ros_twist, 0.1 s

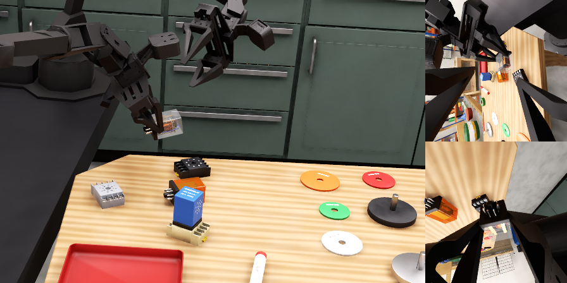R 334 51 99, 51 28 -82, -37 92 8, 34. L 383 134 169, -35 -78 -52, 24 46 -86, 63. Camera 470 -1081 640, -3 89 -45, 100 7 7

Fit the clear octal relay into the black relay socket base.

right_twist: {linear: {x: 0.099, y: 0.023, z: 0.090}, angular: {x: 0.44, y: -0.33, z: -0.25}}
right_gripper: {position: 0.030}
left_twist: {linear: {x: 0.093, y: -0.014, z: 0.008}, angular: {x: -0.52, y: -0.14, z: 0.19}}
left_gripper: {position: 0.061}
